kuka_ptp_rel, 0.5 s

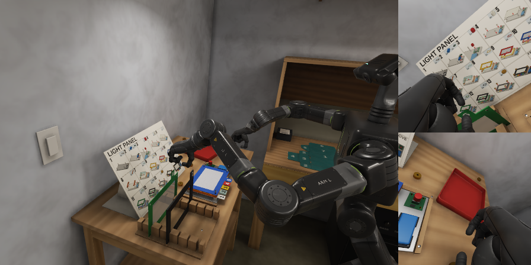R joints 85 39 -90 105 48 -83 84, 525 -159 121, 1 0 -100, 97 -25 1, 18, tips 17 24 107, 17 70 107, 6 43 74, -10 41 66, -22 39 59. L joints 70 46 -53 87 46 -75 39, 622 312 201, 13 1 -99, -98 -13 -13, 8, tips 18 -31 107, 18 -63 108, 6 -43 74, -10 -40 66, -22 -39 60. Torso joints 360. Base. Camera 217 967 656, 41 -83 -37, -88 -47 6

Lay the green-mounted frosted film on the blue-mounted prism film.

R: PTP_REL {A1 0.03, A2 0.06, A3 0.01, A4 0.22, A5 -0.03, A6 -0.11, A7 0.11}
R: GRIP(18.2)
L: PTP_REL {A1 1.72, A2 -2.43, A3 -0.14, A4 -8.95, A5 3.26, A6 -0.70, A7 -6.46}
L: GRIP(7.7)
